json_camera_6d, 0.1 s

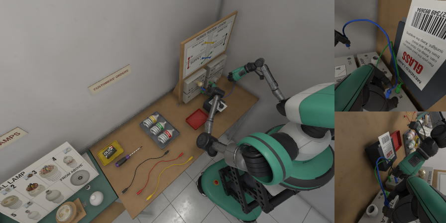R 468 -247 1198, -25 -8 96, -75 65 -15, 2, tips 16 34 124, 17 56 126, 6 45 63, -10 43 56, -22 42 51. L 296 -142 1228, -55 3 84, -75 43 -51, 10, tips 15 -30 124, 15 -65 125, 7 -43 74, -10 -40 66, -21 -39 60. Base. Camera 1053, -4 -55 -84
{"right": {"position": [0.468, -0.247, 1.198], "rotation": [0.613, 0.758, 0.221, -0.748, 0.648, -0.146], "gripper": 0.002, "thumb": [0.016, 0.034, 0.124], "index": [0.017, 0.056, 0.126], "middle": [0.006, 0.045, 0.063], "ring": [-0.010, 0.043, 0.056], "little": [-0.022, 0.042, 0.051]}, "left": {"position": [0.296, -0.142, 1.228], "rotation": [0.372, 0.904, 0.208, -0.749, 0.425, -0.508], "gripper": 0.010, "thumb": [0.015, -0.030, 0.124], "index": [0.015, -0.065, 0.125], "middle": [0.007, -0.043, 0.074], "ring": [-0.010, -0.040, 0.066], "little": [-0.021, -0.039, 0.060]}, "base": [0.000, 0.000, 0.000]}

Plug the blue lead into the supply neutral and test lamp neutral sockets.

{"right": {"position": [0.467, -0.247, 1.198], "rotation": [0.614, 0.758, 0.221, -0.748, 0.648, -0.146], "gripper": 0.000, "thumb": [0.018, 0.047, 0.120], "index": [0.019, 0.042, 0.120], "middle": [0.006, 0.045, 0.063], "ring": [-0.010, 0.043, 0.056], "little": [-0.021, 0.041, 0.052]}, "left": {"position": [0.292, -0.142, 1.227], "rotation": [0.372, 0.905, 0.207, -0.748, 0.425, -0.510], "gripper": 0.008, "thumb": [0.015, -0.029, 0.124], "index": [0.015, -0.061, 0.125], "middle": [0.007, -0.043, 0.074], "ring": [-0.010, -0.040, 0.066], "little": [-0.021, -0.039, 0.059]}, "base": [0.000, 0.000, 0.000]}
